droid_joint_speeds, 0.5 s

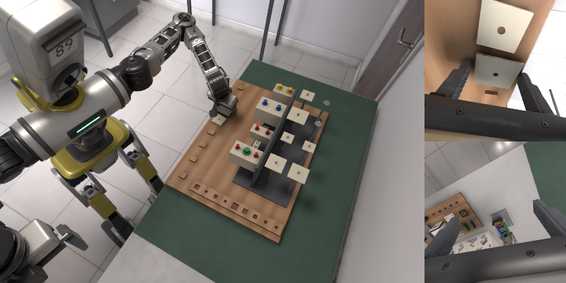R joints 150 37 -124 81 -47 104 -145, 420 -240 370, 0 0 -100, 0 100 0, 110. L joints 92 109 -104 134 64 -93 123, 229 476 38, -4 34 -94, -99 -13 0, 73. Torso joints 384. Base. Camera 671 -102 877, -37 41 -83, 74 67 0

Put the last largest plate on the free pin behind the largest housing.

[0.00, 0.00, 0.00, 0.00, 0.00, 0.00, 0.00, 0.00, 0.01, 0.00, 0.02, 0.01, 0.02, -0.03, -0.01, 0.49, 0.000, 0.000, 0.000, 0.000]
